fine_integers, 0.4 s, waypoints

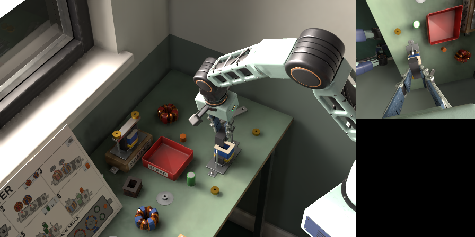R 454 117 911, 11 -27 -96, 93 38 0, 26. Camera -369 867 2120, 56 -40 -72, -61 -80 -3
45431,11735,91134,16099,23993,-2419,2645

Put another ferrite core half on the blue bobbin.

45739,10971,87532,16379,23737,-2545,1668
